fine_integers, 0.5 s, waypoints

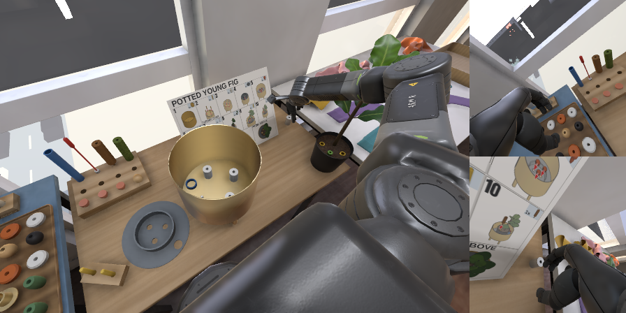R 445 -644 99, -17 -18 -97, 80 -60 -3, 40, tips 15 20 124, 24 74 125, 7 75 125, -10 40 66, -21 39 59. L 489 320 323, -1 0 -100, -100 1 1, 46, tips 15 -17 124, 24 -77 126, 7 -77 126, -10 -40 66, -22 -39 59. Base. Head -36 52. Camera 64 -45 677, 48 -36 -80, -59 -81 2
44460,-64427,9936,27123,13694,-3539,3985,1472,1980,12394,2411,7449,12525,669,7480,12492,-970,4030,6572,-2103,3863,5943,48911,32044,32345,22017,-22330,-91,4552,1479,-1674,12396,2369,-7704,12575,661,-7747,12572,-957,-4017,6572,-2165,-3899,5916,0,0,0,-6290,9035

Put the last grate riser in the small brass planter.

48274,-68736,6003,26116,15126,-2927,4004,1482,1974,12395,2409,7453,12523,671,7483,12493,-972,4030,6568,-2073,3865,5958,48986,32029,32299,22007,-22318,-91,4535,1535,-1704,12394,2366,-7703,12576,663,-7745,12575,-957,-4016,6583,-2139,-3906,5864,11,9,1,-6274,9035
